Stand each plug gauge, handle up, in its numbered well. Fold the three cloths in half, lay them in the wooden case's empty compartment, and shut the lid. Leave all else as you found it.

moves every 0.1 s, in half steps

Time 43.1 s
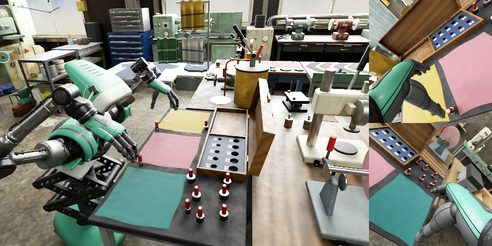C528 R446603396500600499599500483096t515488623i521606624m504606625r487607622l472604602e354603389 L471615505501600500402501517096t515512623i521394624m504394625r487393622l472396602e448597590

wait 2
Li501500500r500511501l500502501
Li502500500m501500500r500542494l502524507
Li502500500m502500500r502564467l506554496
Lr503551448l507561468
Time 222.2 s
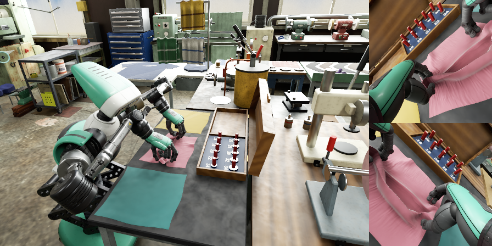C528 R475648447501600500600499492047t515515624i524577625m506577625r490540566l479539560e419618371 L484648492501600499409502541001t517454617i523438623m506440622r491460561l480461555e465616588

L498506500t498510505i501502501m500499502r500500497l500500498
Rt500501500 Lt498509504i501502501m500499502l500500498
Lt499506503i501501501r500500497l500500498
Rt501501500 L496508501t499504502i500500501m500499501
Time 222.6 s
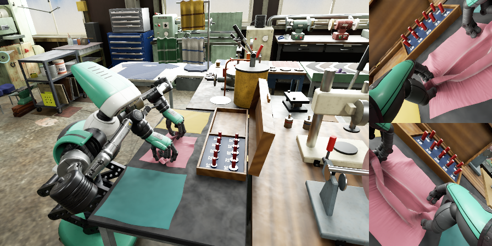C528 R475648447501600500600499492047t514515624i524577625m506577625r490540566l479539560e419618371 L484648492502600498409502541010t516464622i523439624m506439624r491460558l479460553e465616588

Lt500507502i500496501m500496501r499500501l500500501
Lt499512502i501491501m500491501r499499505l500500505
Rt501501500 L496508501t499514502i501489501m500490501l500501505
Lt500516502i501488501m501490501r500500504
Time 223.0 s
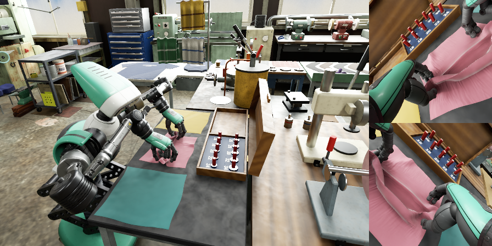C528 R475648447501600500600499492046t515516624i524577625m506577625r490540566l479539560e419618371 L484648492502600498409502541019t515467623i523434624m506432624r490460563l479461557e465616588

Lt500517502i501489502m501492502r500500502l500500502
Rt501502501 L500506500t500517502i501491501m501493502r500500502l500500502
Lt500517502i501492501r500500502
Lt500512502i500495501m500498502
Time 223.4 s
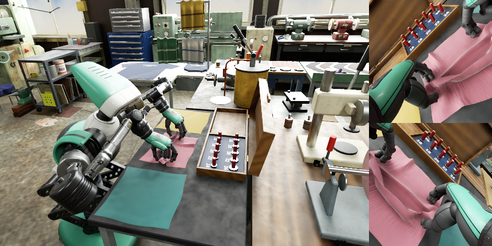C528 R475648447501600500600499492046t515516625i524577625m506577625r490540566l479539560e419618371 L484648492501600498409502542035t515476624i524425625m507428625r490460565l478461559e465616588

Lt500501500i500501500m499500500
Lt501488498i499508499m499505499r500500498l501499499
Rt501501499 Lt502478494i499513497m499509496r500500497l501500497
Lt504468489i498519496m500515495
Lt504470487i498521495m500514495r500500497l501500497
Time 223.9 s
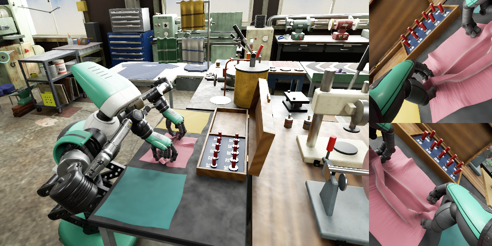C528 R475648447501600500600499492046t515516625i524577625m506577625r490540566l479539560e419618371 L484648492502600498409502541008t517457619i524432624m506438622r490460563l479461557e465616588

Lt502480491i498518495m500511497r500500497
Rt500502500 Lt501489495l501499498
L496506501t500494498i499511497m500506498r500500497l500500498
L496508501t499500501i499508498m500504499l500500498
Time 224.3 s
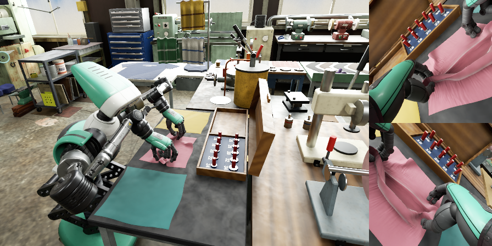C528 R475648447501600500600499492046t515516624i524577625m506577625r490540566l479539560e419618371 L484648492502600498409502541000t518451617i523437624m506441622r490460560l479460554e465616588

Lt498504503i499506499m500502500r500499497l500500498
Lt498507504i500504500m500500501l500499498
Lt498506503i500504500
Lt498508502i500503500m500498501r500500502l500500502
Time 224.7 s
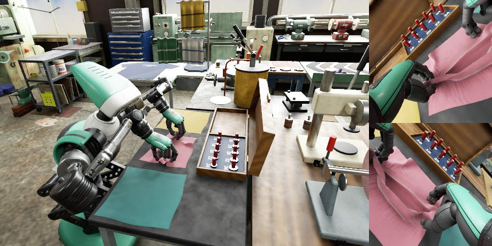C528 R475648447501600500600499492046t515516624i524577625m506577625r490540566l479539560e419618371 L484648492502600498409503541003t517457621i523437625m506441623r490459557l479460552e465616588

L496508501t498508503i500498501m500497502r500500509l500501508
Lt499501501i500501500m500499501r500500507l500501506
Lt501493498i500503499m500502499r500499502l500500502
L498508500t501489496i499506498m500505498r500500497l501499497
